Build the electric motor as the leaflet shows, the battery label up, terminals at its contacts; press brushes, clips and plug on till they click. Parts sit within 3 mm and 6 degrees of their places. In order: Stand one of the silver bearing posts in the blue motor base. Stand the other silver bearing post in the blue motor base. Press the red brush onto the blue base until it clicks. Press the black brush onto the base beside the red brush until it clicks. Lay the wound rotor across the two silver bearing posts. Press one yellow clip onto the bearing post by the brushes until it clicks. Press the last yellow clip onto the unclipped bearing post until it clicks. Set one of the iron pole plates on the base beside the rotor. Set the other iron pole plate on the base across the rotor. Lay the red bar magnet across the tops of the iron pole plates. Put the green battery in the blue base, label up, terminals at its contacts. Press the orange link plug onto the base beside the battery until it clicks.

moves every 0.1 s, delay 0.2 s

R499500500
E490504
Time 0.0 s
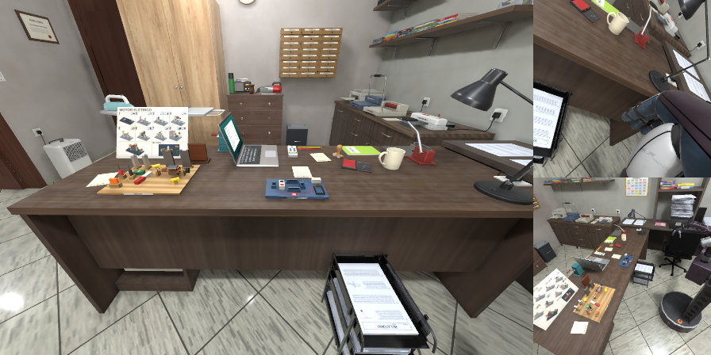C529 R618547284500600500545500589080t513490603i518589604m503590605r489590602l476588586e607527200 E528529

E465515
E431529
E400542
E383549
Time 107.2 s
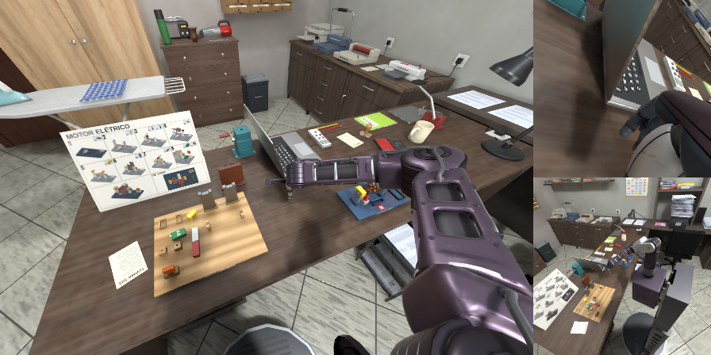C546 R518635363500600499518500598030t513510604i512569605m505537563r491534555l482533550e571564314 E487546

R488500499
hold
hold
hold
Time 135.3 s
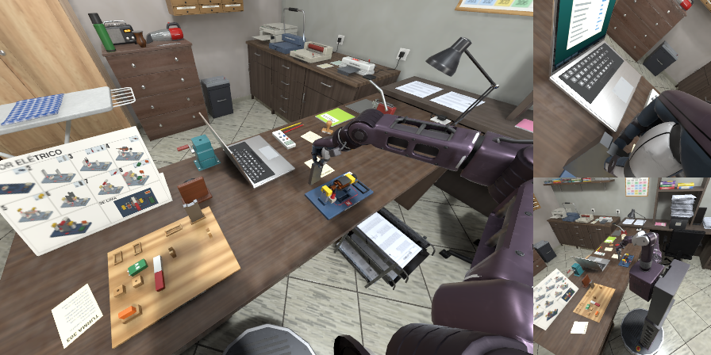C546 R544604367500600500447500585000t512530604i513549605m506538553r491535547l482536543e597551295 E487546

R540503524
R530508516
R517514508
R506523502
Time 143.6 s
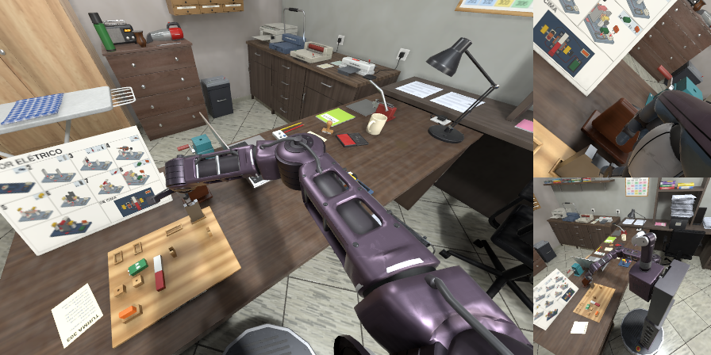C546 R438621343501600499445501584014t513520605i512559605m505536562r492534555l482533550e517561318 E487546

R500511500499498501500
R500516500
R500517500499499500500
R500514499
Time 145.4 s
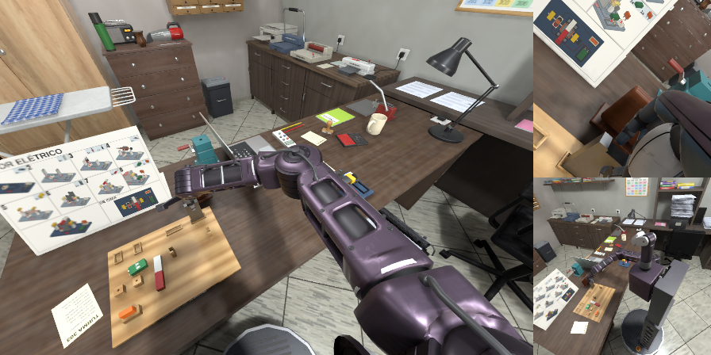C546 R438630343500600498444502583011t513522605i513557605m505536563r492534555l482533550e517567317 E487546

Rt500505500i500495500
Rt500505500i500495500
Rt500505500i501494500
Rt500504499i500496499
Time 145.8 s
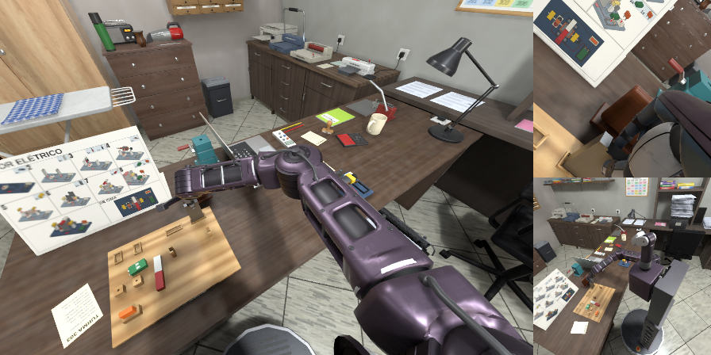C546 R438630343500600498444502583003t513528605i513551606m505536563r492534555l482533550e517567317 E487546

Rt501512496i502488496m500500498r500500498l500500499
Rt502519492i503482491m500500497l501500498
R500495499t502521491i504480491r500500497
R500487499t502522491i504479491m500500497l501500498e501489502
R502480498i504479491m500500497r500500498l501500498
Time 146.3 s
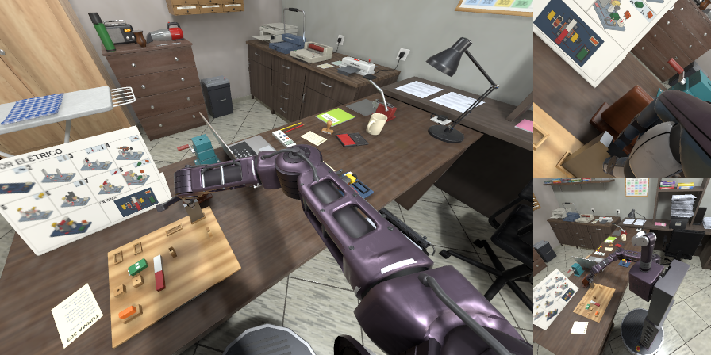C546 R439630343500600498444502583001t513529605i513548605m505536561r492534554l482533549e517567317 E487546

R506478496r500500498
R517479494m500500497r500500498l500500498
R529482492
R541485490t503522491m500500497r500500498l500500498
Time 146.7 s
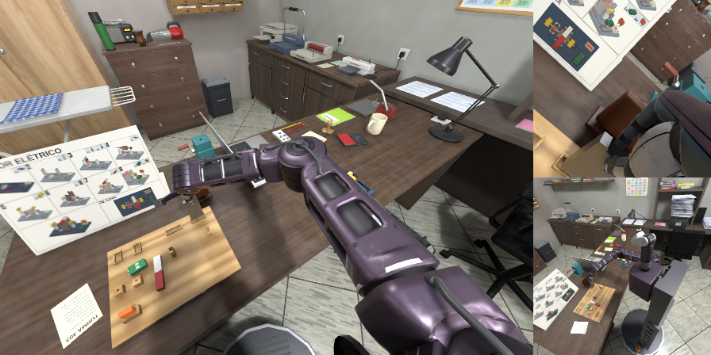C546 R440623342500600498444502583000t512530605i513548606m505537558r492534551l483533547e521561319 E487546

R550486489e549485506
R555487489500501500500
R556487491m500501498r500501498l500501499
R558488494
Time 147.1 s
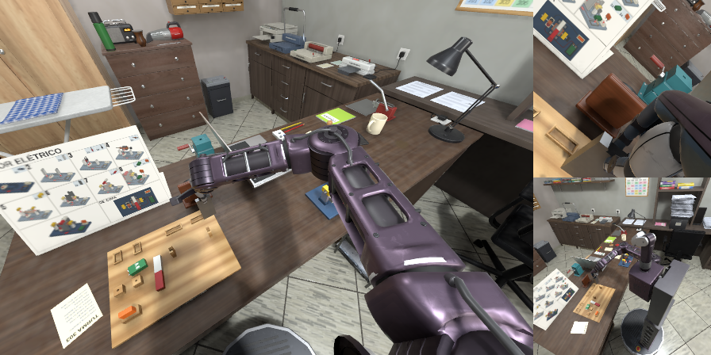C546 R457617339499600498444501583000t512530605i513548606m505537555r492534549l482533545e540556321 E487546

R557489496e557490490
R556490497e556490485
R557490499500501499500e554489481
R558492501
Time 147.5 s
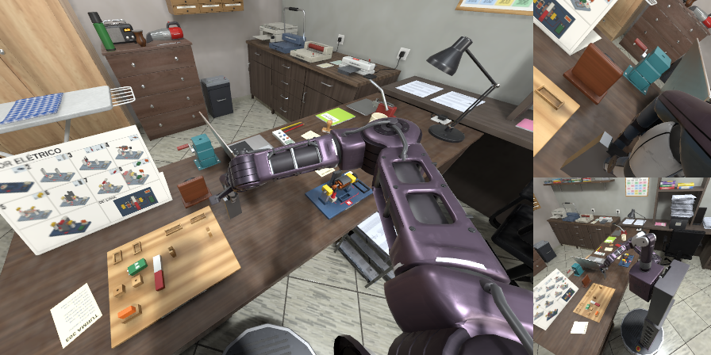C546 R480614337499600498444501583001t512530605i513548606m505538553r492534548l482534544e563554318 E487546

R557490503
R557492504
R556491506
R556491508501501500500
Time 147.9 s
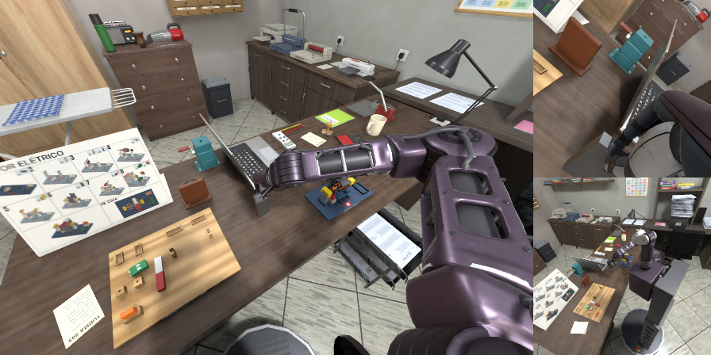C546 R503612338499600499445501584001t512530605i513548606m505538553r492534548l482534544e584553307 E487546

R556492510
R555492512
R554492513
R554493515500501499500
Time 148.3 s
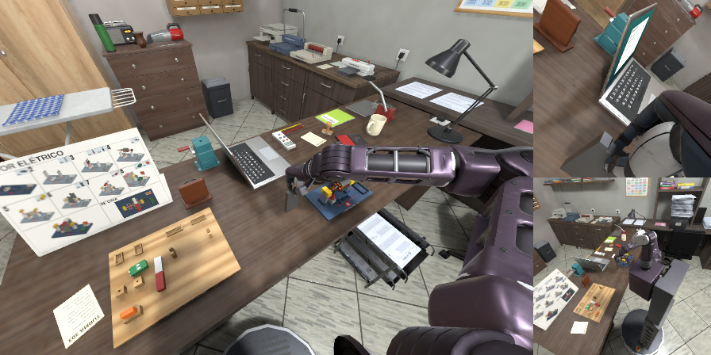C546 R526609343499600500446500584001t512530605i513548606m505538553r492534548l482534544e600553292 E487546

R554493517
R553494519
R552495521
R551496523
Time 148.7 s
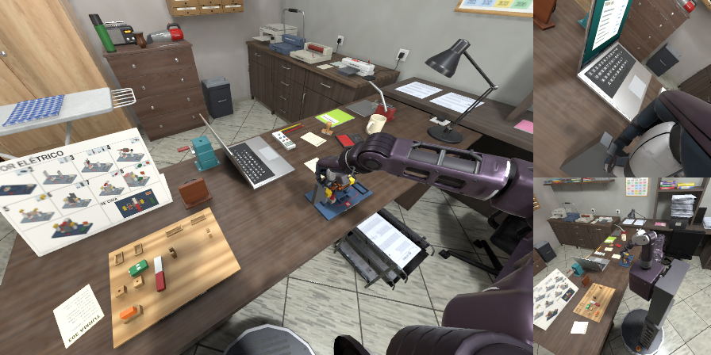C546 R548607349499600499447500585001t512530605i513548606m505538553r492534548l482534544e607554281 E487546

R550497525
R544499524501501499500
R536501521
R525506516
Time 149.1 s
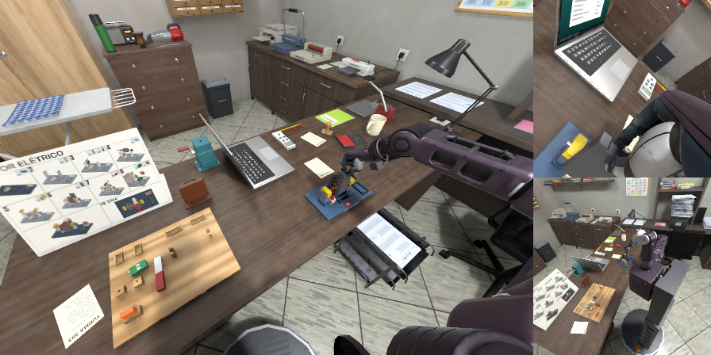C546 R568606359499600499447500585001t512530604i513548606m505538553r492534548l482534544e608555280 E487546

R513514508
R504523503
R500531499
R499531499500500500500
